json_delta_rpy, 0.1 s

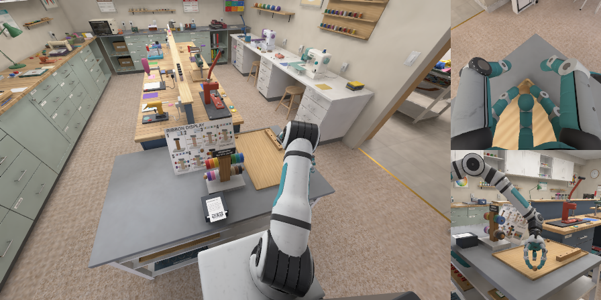R 469 -484 61, -49 -51 -71, -3 82 -57, 44, tips 0 -53 147, 50 -17 147, 9 13 149, 13 -17 94, -21 -6 147. Base. Camera 21 162 844, 67 -20 -71, -28 -96 0

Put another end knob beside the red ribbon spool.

{"arm": {"position": {"x": 5.3, "y": 8.6, "z": 9.4}, "rotation": {"roll": -0.7, "pitch": -1.5, "yaw": -1.4}, "grip": 0.26}}
